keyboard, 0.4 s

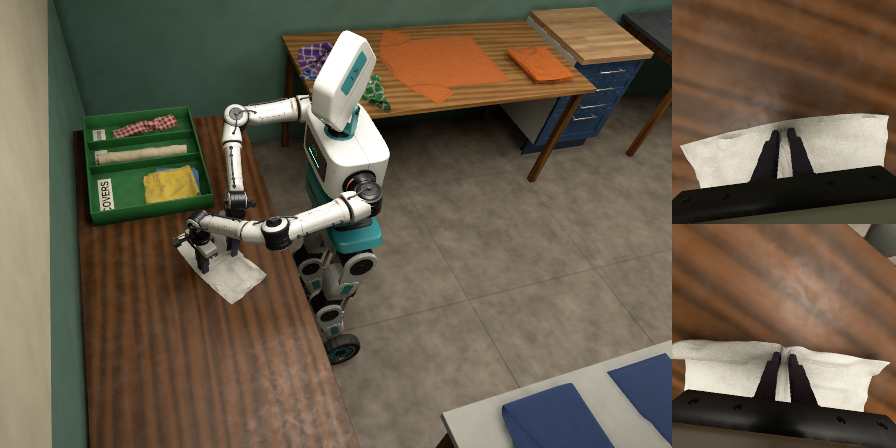R -192 1592 1238, -8 99 -7, 69 0 -73, 17. L -285 1592 1151, -1 100 0, -69 -1 73, 17. Base. Camera 1606, 9 74 66, 99 -12 0

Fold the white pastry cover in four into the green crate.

R> x5 L> d1 s1 x5
